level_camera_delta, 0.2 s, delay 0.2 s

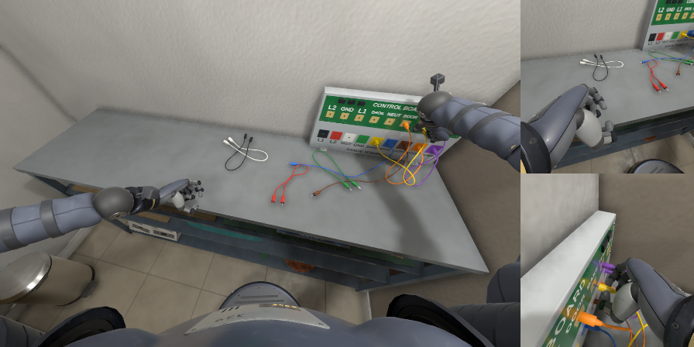R 608 422 528, 13 86 49, 97 0 -25, 2, tips 18 34 107, 19 56 108, 6 46 62, -10 43 56, -22 42 50. L -194 505 280, 57 82 -8, -14 0 -99, 13, tips 17 -27 107, 17 -67 107, 7 -44 74, -10 -40 66, -22 -39 60. Base. Head -2 52. Camera 595, 0 79 62, 100 0 0

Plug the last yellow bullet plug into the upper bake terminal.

R500497507500502500499t501514493i503486490m500500500r500501500l500500500 L500500500500500500501t500500500i501500500m500500500r500500500l500500499 B500500500
